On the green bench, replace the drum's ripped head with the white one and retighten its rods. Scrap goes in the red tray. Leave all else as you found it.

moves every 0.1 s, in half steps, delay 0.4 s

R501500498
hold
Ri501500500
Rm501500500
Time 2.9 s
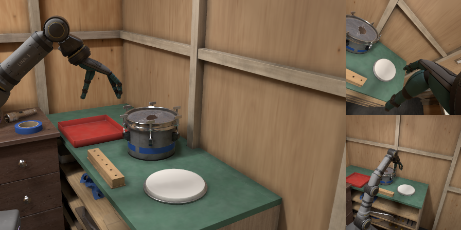C518 R450567496500600500597500526080t513490603i518589604m503590605e374578473

Ri502500500m502500500
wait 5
R502496501e502498501
R502486501e502488501
R502470501e502472501
R501454498e504458501
R501438498e520456504
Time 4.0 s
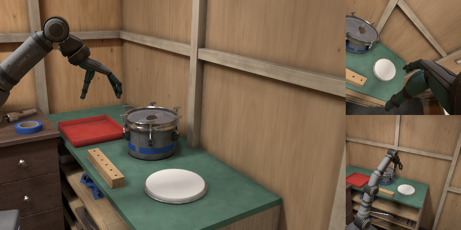C518 R450567496500600500597500526080t513490603i520589604m505590605e374578473

R501432498e529458507
R503436499e525456506
R503444499e508448502
R503446499e500444500
R500444500e496442499
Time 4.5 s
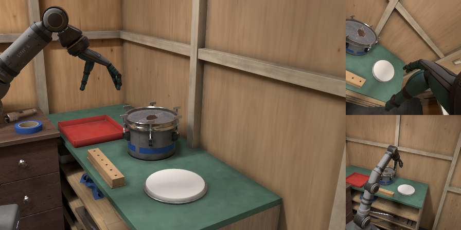C518 R450558496500600500597500526080t513490603i520589604m505590605e377571473

R501444498e496442499
R501444498e496442499
R503444499e500444500
R502444501e500444500
R502444501e500444500
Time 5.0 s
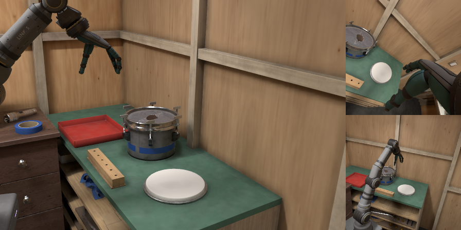C518 R450547496500600500597500526080t513490603i520589604m505590605e378561474

R501444498e496442499
R501450498e484436497
R503462499e473438493
hold
R501490498
